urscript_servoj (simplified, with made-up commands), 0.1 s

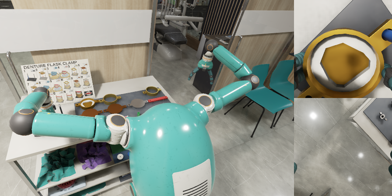R joints 131 118 -71 118 120 -114 -12, 324 -412 262, 0 0 -100, 67 74 0, 126, tips 0 -75 146, 12 74 147, -12 74 147. L joints 119 107 -108 94 -75 74 37, 444 531 36, 0 0 -100, 87 50 0, 97, tips 0 59 146, 12 -55 147, -12 -55 147. Torso joints 386. Base. Camera -382 333 810, 71 -36 -61, -39 -92 8
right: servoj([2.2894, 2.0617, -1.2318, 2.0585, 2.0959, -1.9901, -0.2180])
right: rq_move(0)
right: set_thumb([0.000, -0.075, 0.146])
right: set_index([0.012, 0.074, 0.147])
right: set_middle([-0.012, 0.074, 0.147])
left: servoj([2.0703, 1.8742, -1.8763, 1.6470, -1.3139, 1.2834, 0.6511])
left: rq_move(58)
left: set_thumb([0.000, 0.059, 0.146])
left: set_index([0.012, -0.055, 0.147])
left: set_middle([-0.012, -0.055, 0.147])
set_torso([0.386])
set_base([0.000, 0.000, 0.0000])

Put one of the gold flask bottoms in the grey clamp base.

right: servoj([2.2895, 2.0614, -1.2311, 2.0588, 2.0964, -1.9907, -0.2172])
left: servoj([2.0684, 1.8747, -1.8774, 1.6472, -1.3134, 1.2830, 0.6478])
left: rq_move(86)
left: set_thumb([0.000, 0.048, 0.148])
left: set_index([0.012, -0.049, 0.149])
left: set_middle([-0.012, -0.049, 0.149])
set_base([0.000, 0.000, 0.0001])
